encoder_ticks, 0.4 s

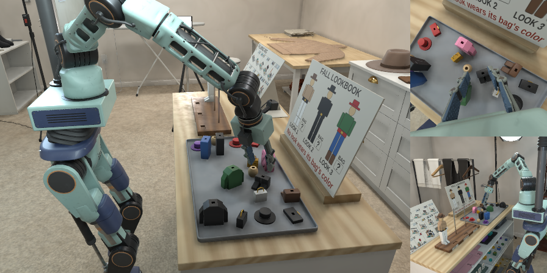R joints 62 61 40 85 -14 41 -75, 566 -255 94, 28 30 -91, 72 -70 -1, 53. Torso joints 419. Base. Camera 319 -1039 586, 9 89 -45, 99 -11 -2
2751,2737,2500,3012,1883,2514,1197,53,419,0,0,2048

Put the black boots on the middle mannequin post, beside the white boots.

2759,2780,2503,2969,1873,2534,1147,53,418,0,0,2048
